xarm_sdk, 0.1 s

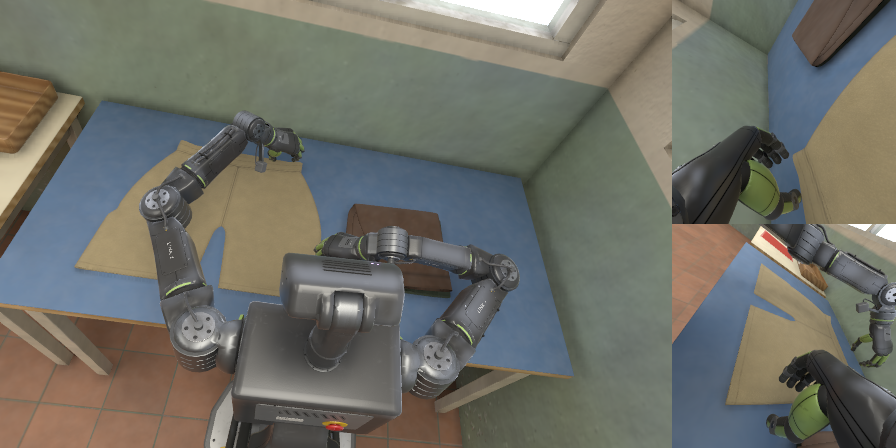R 309 -32 83, 0 0 -100, 39 92 0, 46, tips 15 16 125, 21 77 125, 4 77 125, -12 78 122, -27 80 109. L 664 142 83, 37 7 -93, -29 96 -4, 45, tips 15 -17 124, 21 -77 125, 4 -77 125, -12 -78 122, -27 -80 109. Base. Camera -197 91 983, 58 -11 -81, 7 -98 18
right.set_servo_cartesian([309.2, -32.0, 82.8, -179.9, 0.0, 156.8])
right.set_gripper_position(406)
right.move_thumb(14.7, 16.1, 124.5)
right.move_index(21.0, 76.8, 125.2)
right.move_middle(4.1, 77.0, 124.9)
right.move_ring(-12.4, 78.2, 121.8)
right.move_little(-27.1, 80.2, 109.1)
left.set_servo_cartesian([664.2, 142.0, 82.8, -177.5, 21.7, -162.4])
left.set_gripper_position(398)
left.move_thumb(15.2, -17.0, 124.1)
left.move_index(20.9, -76.9, 125.1)
left.move_middle(4.2, -76.9, 125.4)
left.move_ring(-12.4, -77.8, 121.7)
left.move_little(-27.2, -80.1, 109.5)
base.move(0.0, 0.0, 0.0)

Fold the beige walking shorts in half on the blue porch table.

right.set_servo_cartesian([289.5, -13.8, 66.9, -179.9, 0.0, 163.3])
right.move_thumb(14.6, 16.4, 123.8)
right.move_index(21.0, 77.0, 125.2)
right.move_middle(4.1, 77.1, 124.9)
right.move_ring(-12.5, 78.0, 121.7)
left.set_servo_cartesian([682.1, 133.7, 66.7, -178.7, 23.9, -169.9])
left.set_gripper_position(402)
left.move_thumb(15.3, -16.7, 124.1)
left.move_index(20.9, -77.1, 124.8)
left.move_middle(4.1, -77.6, 125.9)
left.move_ring(-12.4, -77.6, 121.7)
